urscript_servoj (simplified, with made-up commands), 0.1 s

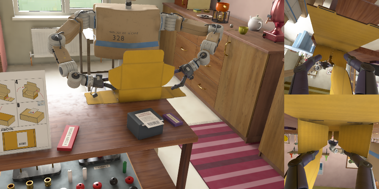R joints 77 33 -98 61 -10 65 -32, 481 -87 876, -11 98 -16, -99 -12 -2, 68, tips 0 -43 146, 0 42 146. L joints 89 59 -98 98 -36 31 -14, 435 192 855, 11 -80 -59, 92 31 -26, 60, tips 0 41 146, 0 -35 147. Torso joints 391. Base. Camera 1841 -256 1497, -88 19 -44, 18 98 6
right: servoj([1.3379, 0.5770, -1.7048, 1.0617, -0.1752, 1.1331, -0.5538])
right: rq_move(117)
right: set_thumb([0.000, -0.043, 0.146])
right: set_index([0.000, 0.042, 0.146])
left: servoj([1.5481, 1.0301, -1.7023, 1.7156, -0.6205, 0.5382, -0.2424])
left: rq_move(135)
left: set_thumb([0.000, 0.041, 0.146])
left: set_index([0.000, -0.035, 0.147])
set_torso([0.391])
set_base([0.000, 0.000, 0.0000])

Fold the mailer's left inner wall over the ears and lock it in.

right: servoj([1.3239, 0.5716, -1.7097, 1.0406, -0.1753, 1.1436, -0.5564])
right: rq_move(108)
right: set_thumb([0.000, -0.045, 0.146])
right: set_index([0.000, 0.044, 0.146])
left: servoj([1.5220, 1.0814, -1.6682, 1.7294, -0.6226, 0.5739, -0.1060])
left: rq_move(175)
left: set_thumb([0.000, 0.030, 0.146])
left: set_index([0.000, -0.025, 0.147])
set_base([0.000, 0.000, 0.0003])
